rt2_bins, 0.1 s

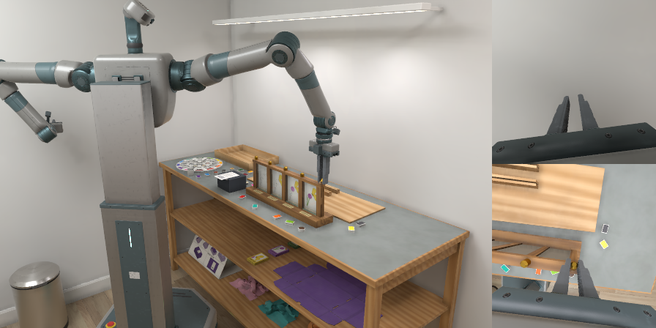R 27 -782 195, 0 0 -100, -73 -69 0, 17. L 360 651 360, 87 49 4, 50 -87 -1, 22. Base. Camera -1623 -722 774, 94 15 -30, 15 -99 -2

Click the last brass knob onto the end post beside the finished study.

0 128 128 128 128 128 128 184 128 128 128 128 128 128 212 128 128 128
